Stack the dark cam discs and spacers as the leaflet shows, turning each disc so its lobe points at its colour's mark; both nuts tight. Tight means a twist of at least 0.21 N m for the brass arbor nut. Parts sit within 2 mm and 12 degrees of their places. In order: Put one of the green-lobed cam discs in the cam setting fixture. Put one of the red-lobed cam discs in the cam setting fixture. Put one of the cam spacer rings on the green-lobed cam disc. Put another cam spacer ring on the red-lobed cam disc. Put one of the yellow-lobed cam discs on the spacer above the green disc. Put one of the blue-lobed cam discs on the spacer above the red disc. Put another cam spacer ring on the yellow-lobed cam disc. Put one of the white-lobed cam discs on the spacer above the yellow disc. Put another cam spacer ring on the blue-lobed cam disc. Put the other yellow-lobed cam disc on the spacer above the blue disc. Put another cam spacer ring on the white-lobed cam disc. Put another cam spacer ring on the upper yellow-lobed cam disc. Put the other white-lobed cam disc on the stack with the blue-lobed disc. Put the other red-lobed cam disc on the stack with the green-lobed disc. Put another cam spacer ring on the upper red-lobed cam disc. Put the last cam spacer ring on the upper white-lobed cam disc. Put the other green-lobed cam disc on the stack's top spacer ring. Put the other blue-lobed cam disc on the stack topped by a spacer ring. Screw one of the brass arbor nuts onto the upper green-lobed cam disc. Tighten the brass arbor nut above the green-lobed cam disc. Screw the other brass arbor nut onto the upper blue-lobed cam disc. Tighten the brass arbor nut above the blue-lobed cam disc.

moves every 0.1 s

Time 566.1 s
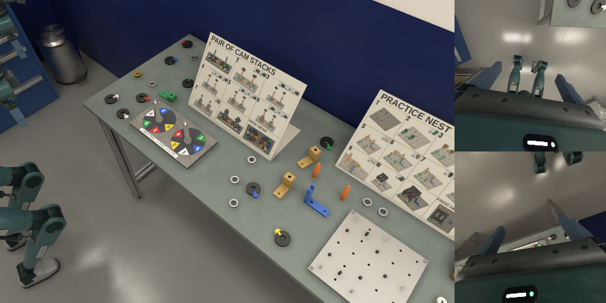C554 R352682420500600501439499579110e333650351 L320690500500600500561500421110e250647523

hold
hold
R501501497500501500500
R502502494501503501500
R502504489502505502500
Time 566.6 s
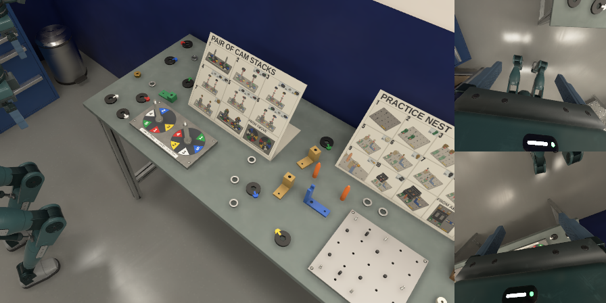C554 R352683419499600502442498581110e333651349 L320690500501600500561499421110e250647523

R503506485502506503500e498509486
R503508482502508504500e497511483
R503511480503509505500e497515480
R502514478504510506500e499521477
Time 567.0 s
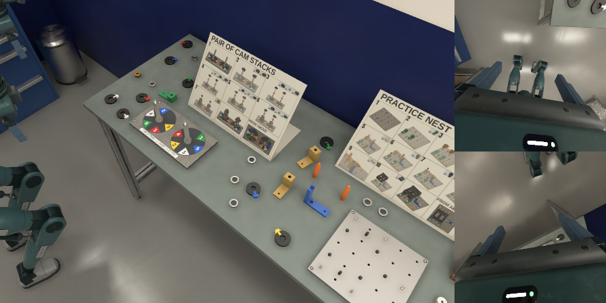C554 R353687411493600506452491587110e332656342 L320690500501600500561499421110e250647523

R501518477504511508500e500526476
R499521478504511509500e500529476
R496525480504510511500e502534477
R493528483504509512500e504538479
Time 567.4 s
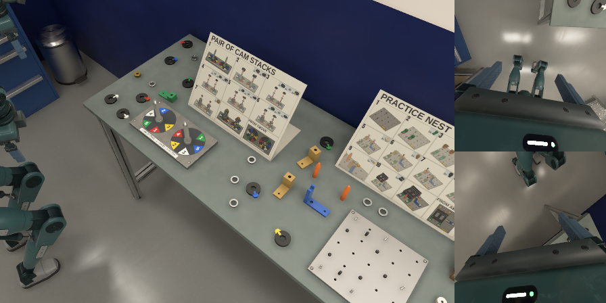C554 R353697402480597515468479592110e332668332 L320690500501600500561499421110e250647523

R490531488504507514500e507542482
R486532494504505515500e509544487
R482533500504502515500e512548492
R478532506503499515500e516549499
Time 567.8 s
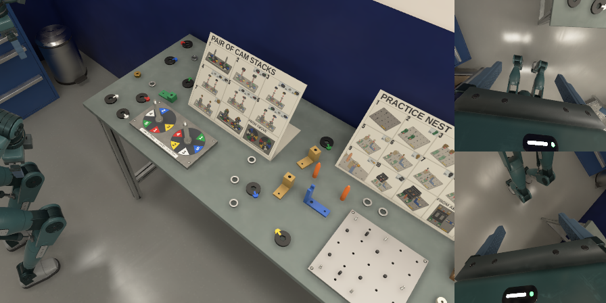C554 R346710400461590522479468592110e336688326 L320690500501600500561499421110e250647523

R476530512502496514500e521549506
R477525517502495512500e521546513
R482517521503494508500e522538518 Le499500500
R489510524504495504500e522528521
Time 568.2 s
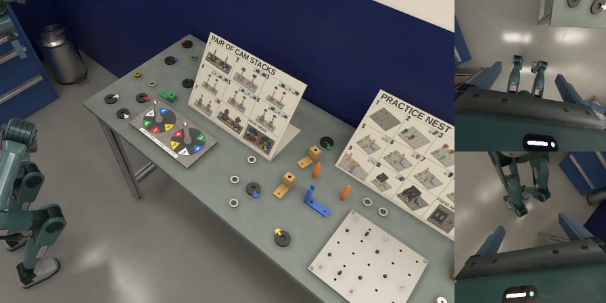C554 R338720407447582522477462589110e345706331 L320690500501600500561499421110e250647523

R493504527505495500500e522520524
R494502528504495499500e522514526
R494500529503495497500e522508528
R493498529503494496500e522503532
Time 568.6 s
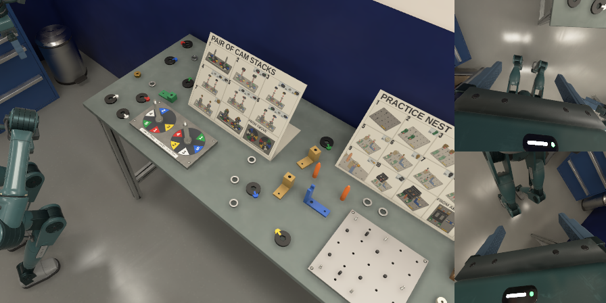C554 R335720420447582521470458586110e354713342 L320690500500600500561500421110e250647523

R492497529502493495500e521496532
R491497528501494494500e519490532
R489496526500494492500e518488533
R489496524499494491500e516484534
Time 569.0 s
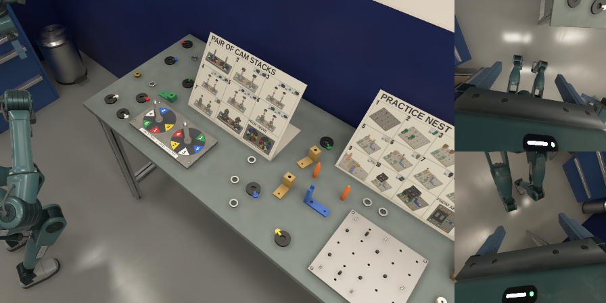C554 R331719431454587517457462582110e362710356 L320690500500600500561500421110e250648523

R489496522498494490500e514478532
R490497521498495489500e510473529 Le500497500
R490498518497496489500e507472526
R492499516497496489500e504471524
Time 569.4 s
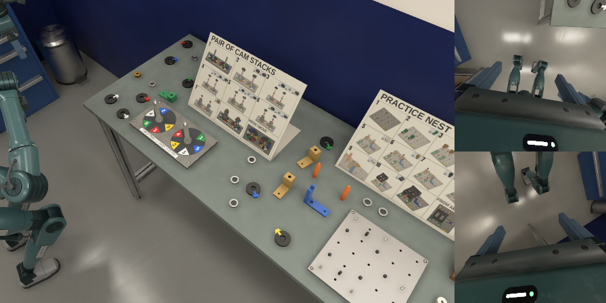C554 R327718439467594510446473580110e367700369 L320690500500600500561500421110e250647523

R494498514497497488500e502472524
R495499512497498488500e500473521
R496499510497499489500e498473518
R497500508498499490500e496474514
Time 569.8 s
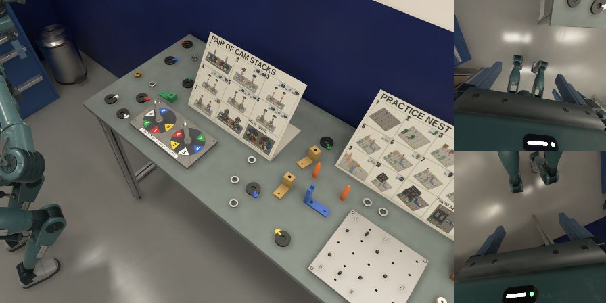C554 R325717444483599505441486579110e367688378 L320690500500600500561499421110e249647523

R498500506498499490500e495476512
R500500505498499491500e494479512
R500500505498500492500e495482510
R501500504498500494500e495484507
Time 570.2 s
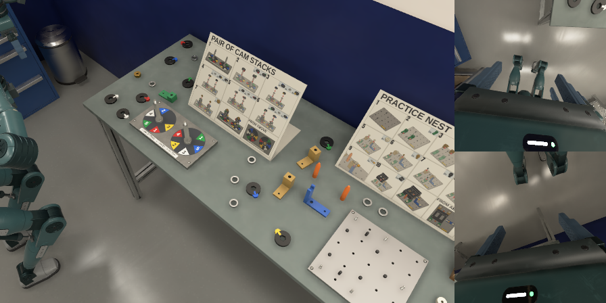C554 R325718446496600501439497579110e365679383 L320690500500600500561499421110e249647523

R501500502499500495500
R501499502500500496500
hold
hold
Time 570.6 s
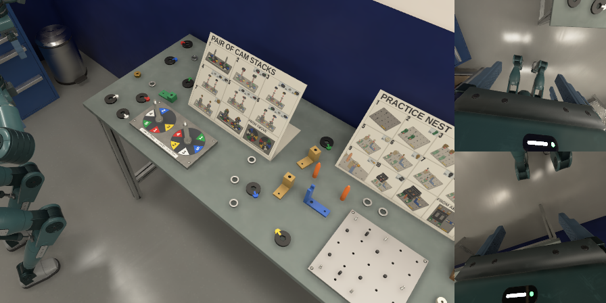C554 R325717447501600501439500579110e364676384 L320690500500600500561499421110e249647523

hold
R500500500500500500460 L501508508500499500460
R499500500499500500460 L502517517499496501460
R499500500499500500463 L503528528497489503461
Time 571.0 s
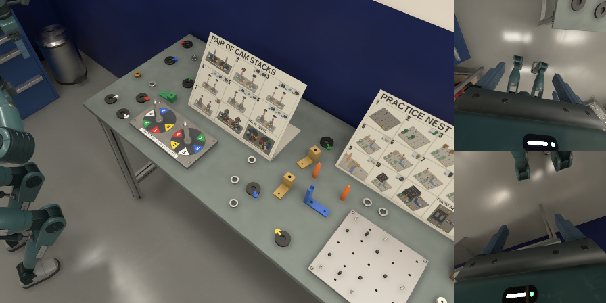C554 R325717447501600500439500579090e364676384 L321694505499600499564499423093e249649525

R500500500 L505534535496481504500
L505538539494472505500
L505539540491466506500e503520517
L505538538489462506500e502526521
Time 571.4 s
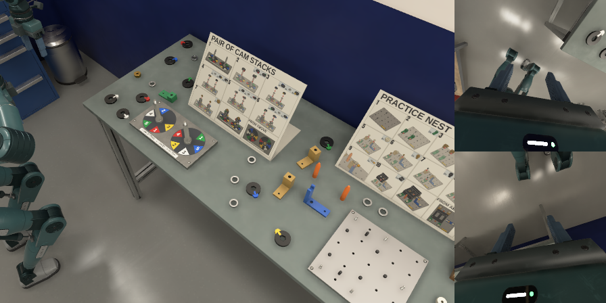C554 R325717447501600500439500579067e364676385 L322710521494599486590499457067e251657532

L505535536489461505500e499530524
L504535534489461502500e493534527
L504535534489462501500e488533525
L505537536488462499500e484534524
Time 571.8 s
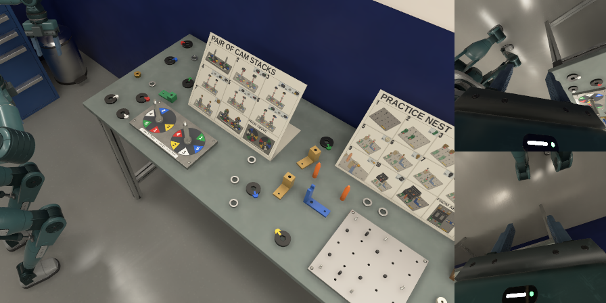C554 R325717447501600500439500579067e364676385 L324725535504595469599500512067e248670543

R500500500 L506539539489464497500e482534522
L505540539491470497500
L504537535494478497500
L503530527497487498500
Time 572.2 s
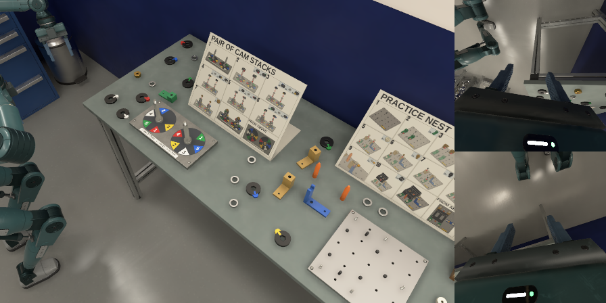C554 R325717447501600500439500579067e364676385 L326741551521590462587500549067e243683550

L502521518499494499500
L502510509
L501503503
hold
hold
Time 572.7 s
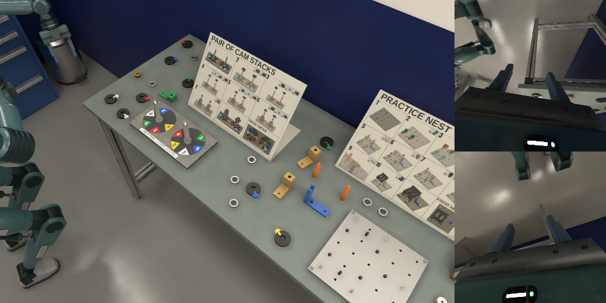C554 R325717447501600500439500579067e364676385 L326745554523590463586500552067e243687551

R500498500 L500498500
R500492500e499489498 L500491500e500490499
R500483500e499481498 L500482500e501482499
R500476500e499477499 L500475499e500477500
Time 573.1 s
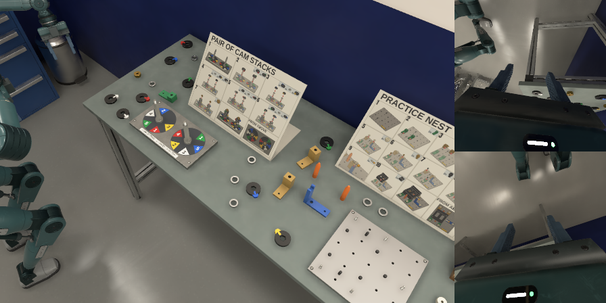C554 R325712447501600500439500579067e363672384 L326740554523590463586500552067e243683551

R500475500e500478500 L500475500e500478500
R500476500e500478500 L500477500e500478500
R500479500e500479500 L500479500e500479500
R500481500e500480500 L500481500e500480500
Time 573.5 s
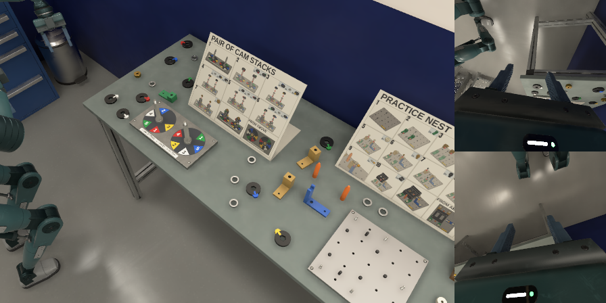C554 R325703447500600500439500579067e363663384 L326730554523590463586500552067e243674551

R500486500e501482500 L500485500e501482500
Re501489500 Le501489501
R500499500
hold
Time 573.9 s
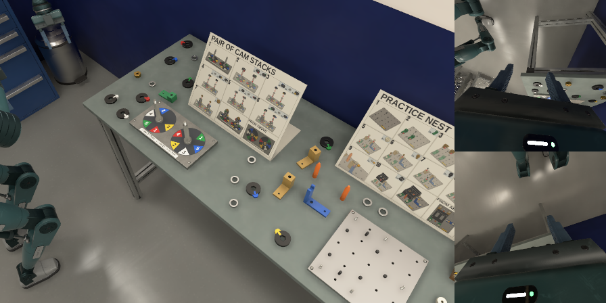C554 R325700447501600500439500579067e364658384 L326728554522590463586500551067e244669551

hold
hold
hold
B500499501
B501497501
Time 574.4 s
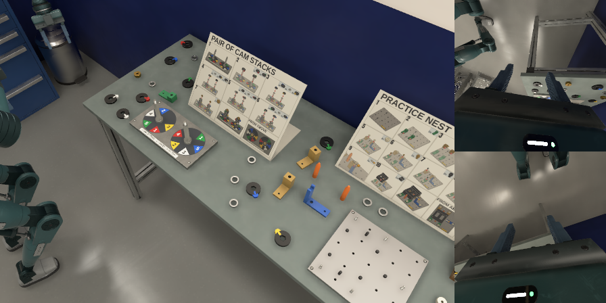C554 R325700447501600500439500579067e364658384 L326728554523590463586500552067e243669551

B501495502
B502494503
B502492505
B502490506
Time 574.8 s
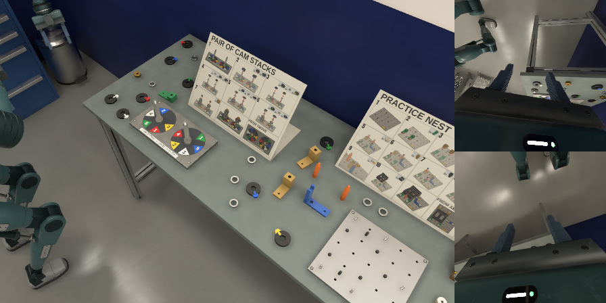C554 R327700446501600500438500579067e366658384 L327728553523590463585500552067e244669549

B502487506
B503486507
B504484508
B505483509
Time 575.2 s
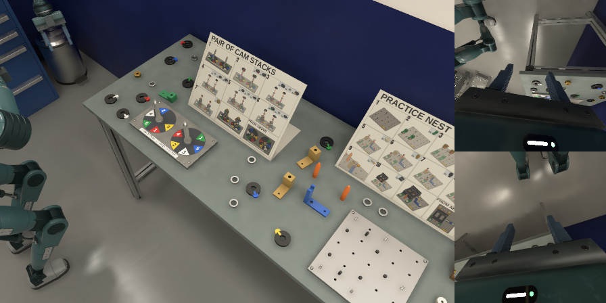C554 R331700444501600500437500577067e371658382 L329728551524590463584500554067e246669545

B505481510
B505479511
B505477511
B505476512
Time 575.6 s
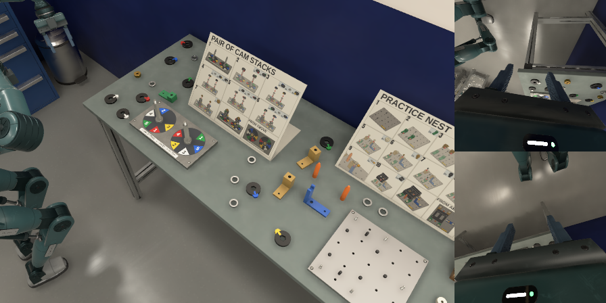C554 R337700441501600500434500575067e380658381 L332728548525590464582500557067e250669540

B506475513
B507473514
B507472515
B507470515
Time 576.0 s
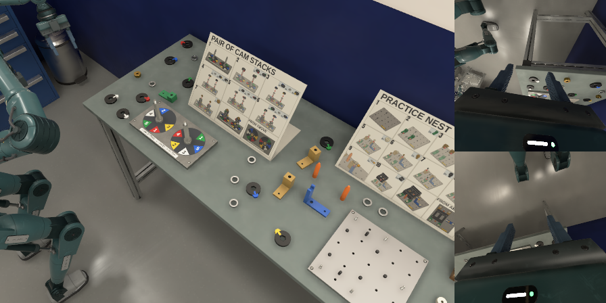C554 R345700438501600500431500573067e390658379 L336728544526590465580500560067e254669533

B508469516
B508468517
B508467517
B508465518
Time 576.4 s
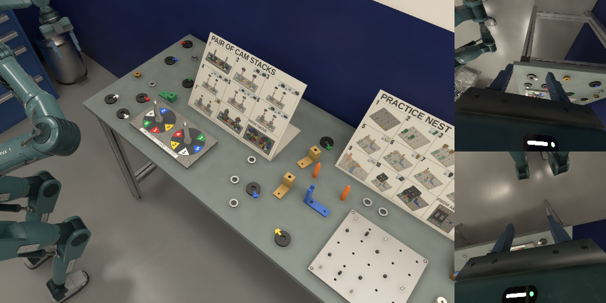C554 R355700434501600500428500569067e403658377 L341728540528590466577500564067e259669524

B509464518
B509463519
B509462519
B510461520
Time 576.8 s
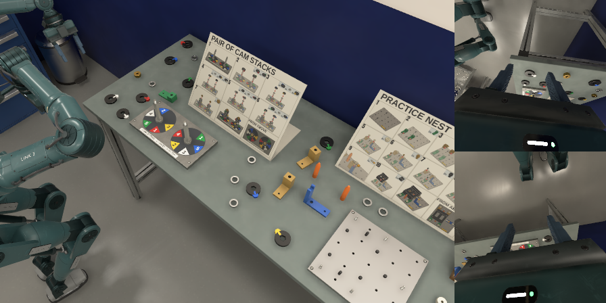C554 R367700430501600500424500565067e418658376 L347728535530590468573500568067e266669515

B510461520
B510460521
B510460521
B510459521
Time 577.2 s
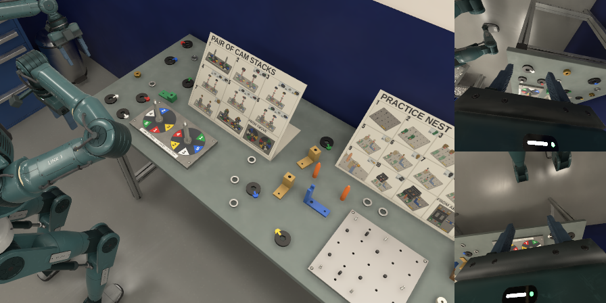C554 R380700426501600500420500561067e434658376 L354728530532590470569500572067e275669505

B510459521
B511458522
B511458522
B511457522
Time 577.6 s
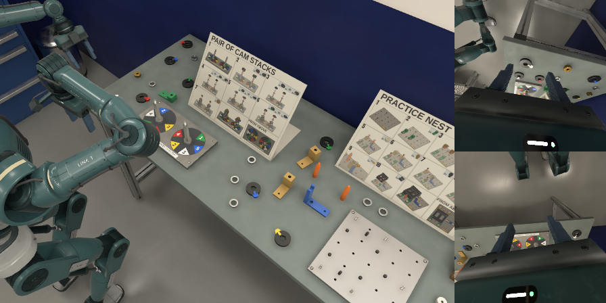C554 R394700424501600500417500555067e451658377 L361728526533590472565500576067e284669496

B510457522
B510458522
B510458522
B511458522
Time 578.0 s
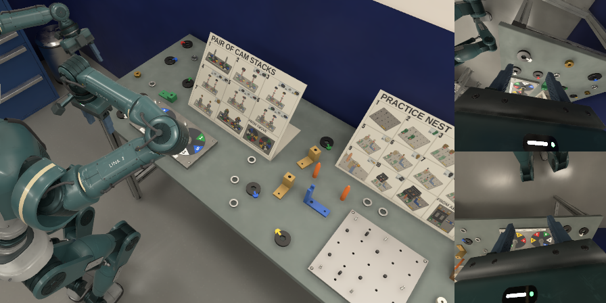C554 R408700422501600500413500550067e468658379 L369728521535590474560500580067e293669487

B511457522
B511458521
B510459521
B510459521
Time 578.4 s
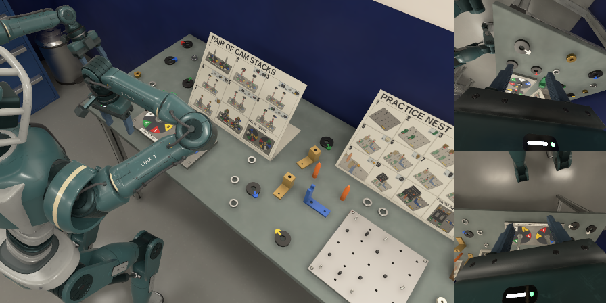C554 R423700421500600500410500545067e485658382 L377728518537590476554500584067e304669479

B510459521
B510460521
B510461520
B509462520
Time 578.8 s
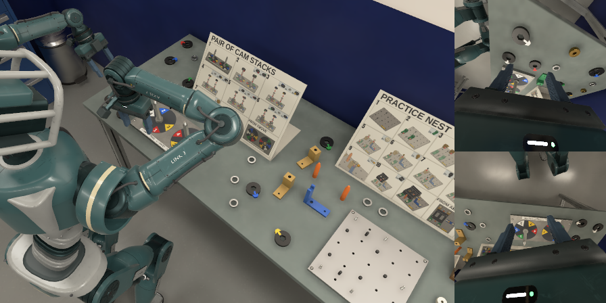C554 R436700421501600500408500539067e501658385 L385728515538590479549500587067e314669471

B509463519
B509464519
B509464518
B508465518
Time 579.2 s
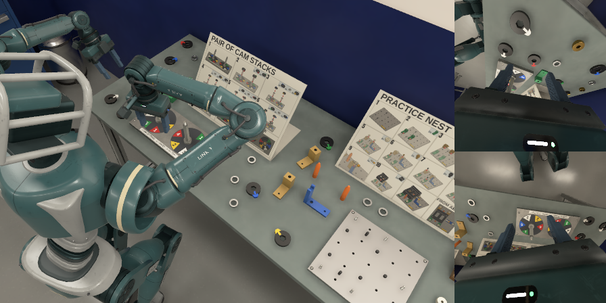C554 R449700422501600500406500534067e515658390 L392728513539590481544500590067e324669465

B508467517
B508468516
B508469516
B507470515
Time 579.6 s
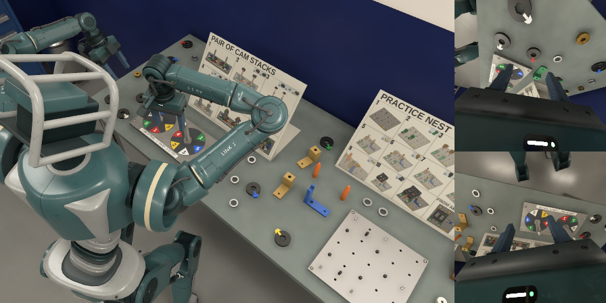C554 R460700423500600500404500529067e527658394 L399728511540590483540500592067e333669460

B507472515
B506474514
B506475513
B506476512
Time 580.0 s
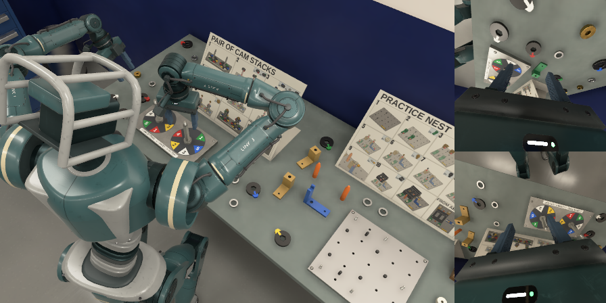C554 R468700424500600500403500525067e537658398 L404728510541590484536500593067e340669456

B506478511
B505480511
B504481510
B504483509
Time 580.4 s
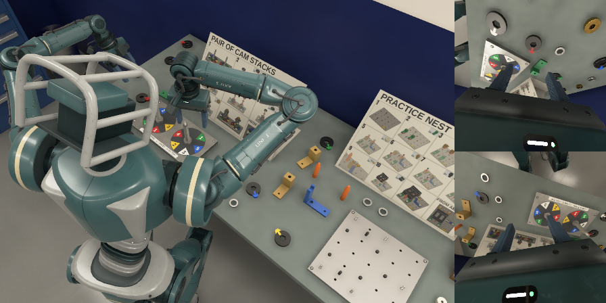C554 R475700426500600500402500522067e545658402 L408728509541590486533500594067e346669454

B503484507
B503486507
B503488506
B503491505
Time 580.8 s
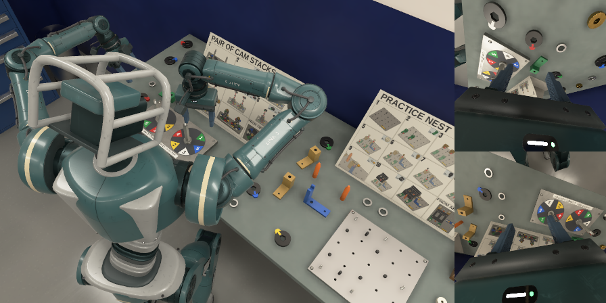C554 R480700426500600500402500520067e550658404 L411728508541590487531500595067e351669452

B502492504
B501494503
B501496502
B500498501
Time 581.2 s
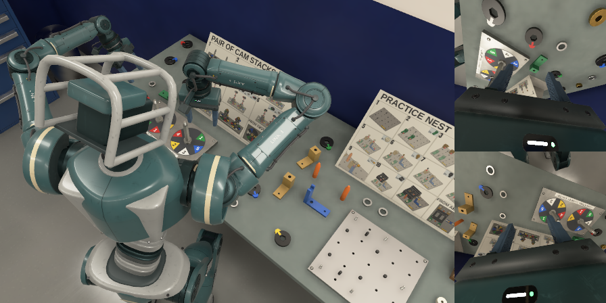C554 R482700427500600500402500519067e553658405 L413728508542590487530500595067e353669451

hold
hold
hold
hold
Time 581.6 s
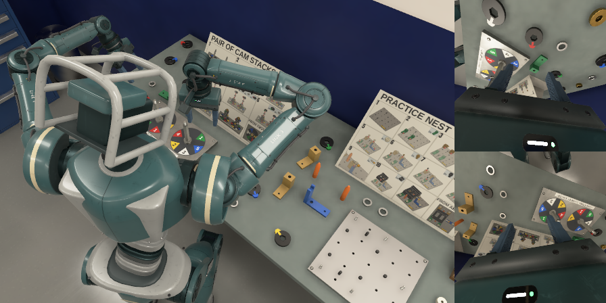C554 R482700427500600500402500519067e553658405 L413728508542590487530500595067e353669451

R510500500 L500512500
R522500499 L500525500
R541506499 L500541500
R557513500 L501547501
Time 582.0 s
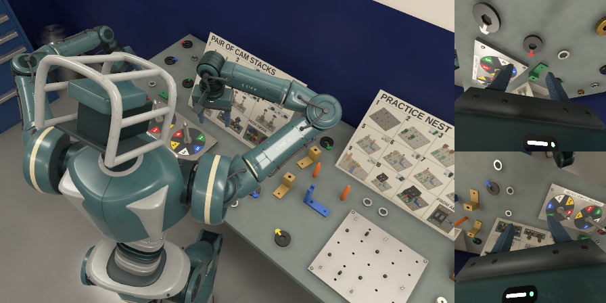C554 R494702427500600500402500519067e559662399 L412740508542590487530500595067e353674452

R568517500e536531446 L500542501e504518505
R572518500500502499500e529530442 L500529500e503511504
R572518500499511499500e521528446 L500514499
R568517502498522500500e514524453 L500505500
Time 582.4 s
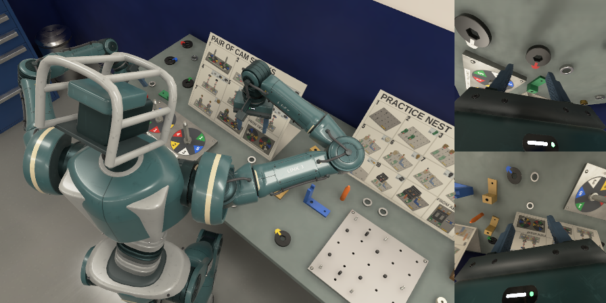C554 R524709427500600499404500529067e572675377 L413750508542590487530500595067e354679453

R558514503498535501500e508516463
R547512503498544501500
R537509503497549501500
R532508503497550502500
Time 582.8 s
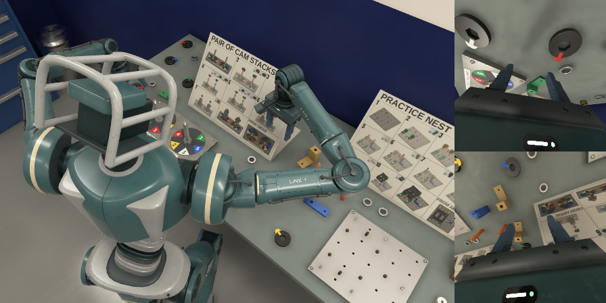C554 R543714428495600496440500580067e574680365 L413750509542590487530500595067e354679453

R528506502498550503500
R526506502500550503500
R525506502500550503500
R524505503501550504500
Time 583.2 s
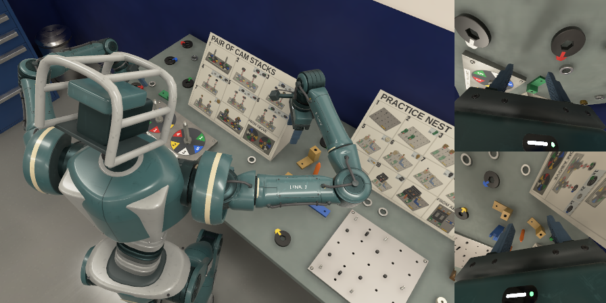C554 R554717428489599501508500600067e575683358 L413750509542590487530500595067e354679453

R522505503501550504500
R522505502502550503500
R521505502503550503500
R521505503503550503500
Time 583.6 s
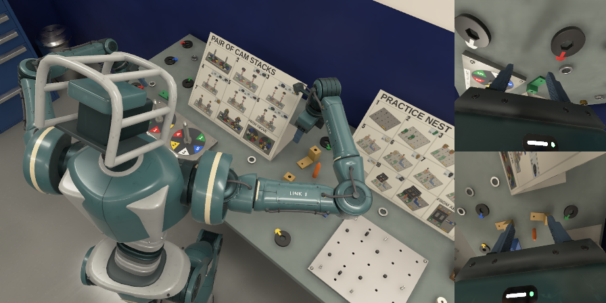C554 R563719429488599512572500569067e574685352 L413750509542590487530500595067e354679453

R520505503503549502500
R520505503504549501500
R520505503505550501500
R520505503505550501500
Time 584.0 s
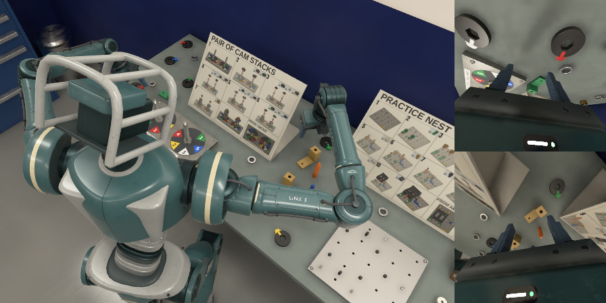C554 R572721430499598522600500504067e573687346 L413750509542590487530500595067e354679453

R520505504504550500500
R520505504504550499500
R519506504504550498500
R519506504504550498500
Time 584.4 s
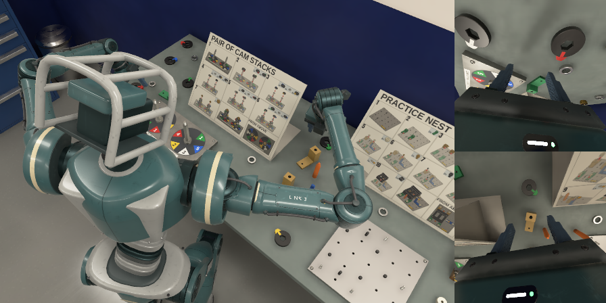C554 R580724432517596521578500437067e573687346 L413750509542590487530500595067e354679453

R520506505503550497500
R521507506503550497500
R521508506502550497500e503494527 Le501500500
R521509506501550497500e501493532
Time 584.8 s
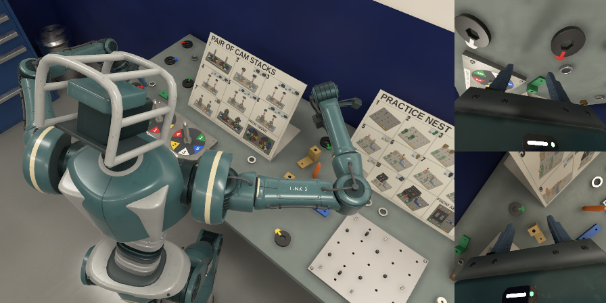C554 R589727434532595505517500401067e574686355 L413750508541590487530500595067e354679454

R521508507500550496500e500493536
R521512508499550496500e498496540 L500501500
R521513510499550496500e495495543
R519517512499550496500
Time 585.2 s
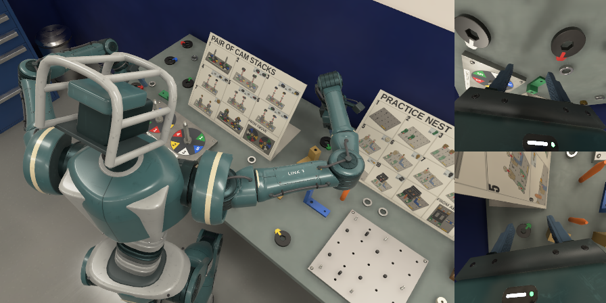C554 R598732438532593480447500415067e574683372 L413751509541590487530500595067e354680453

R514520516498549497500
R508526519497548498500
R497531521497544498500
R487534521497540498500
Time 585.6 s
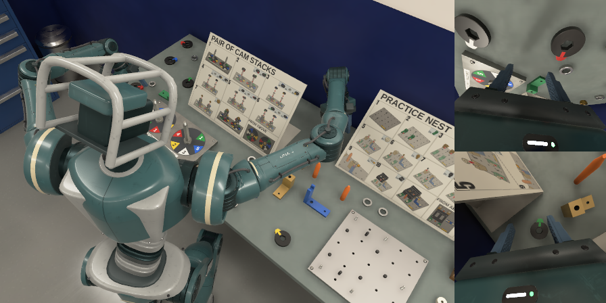C554 R599742446514590460406500466067e566686395 L413750509541590487530500595067e354680453

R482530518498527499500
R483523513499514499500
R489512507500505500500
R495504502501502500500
